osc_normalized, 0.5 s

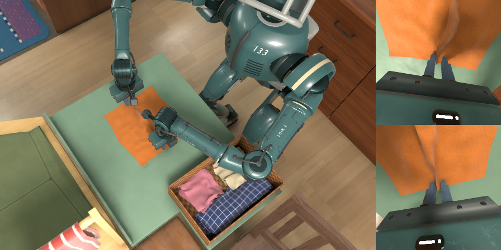R 475 -179 13, 1 1 -100, 100 -1 1, 14. L 467 42 13, 1 -1 -100, -100 -1 0, 16. Base. Camera 734 437 1212, -28 -31 -91, -80 61 4

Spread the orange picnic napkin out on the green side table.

[0.005, 0.006, 0.006, -0.012, 0.003, 0.001, 0.80, 0.004, 0.000, 0.000, -0.004, 0.004, 0.000, 0.78, 0.000, 0.000, 0.000]
